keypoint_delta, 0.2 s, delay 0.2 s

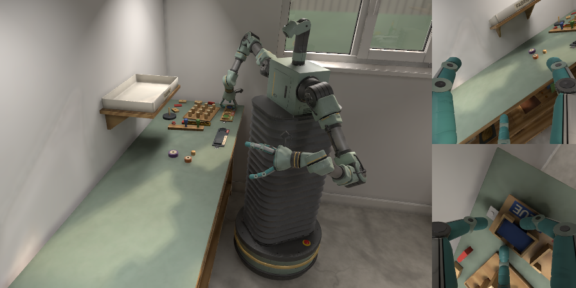R 110 852 2112, 4 91 42, -17 42 -89, 57, tips 0 -37 138, 31 19 139, -32 18 138. L 162 635 1064, -88 18 44, 44 -4 90, 142, tips 0 82 147, 71 -41 147, -71 -41 147. Base. Camera 875, 1 48 88, 100 -2 0

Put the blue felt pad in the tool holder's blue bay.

R501480498499496510498504494t500501499i511507503m500500500 L500500501500500500500499500 B500500500
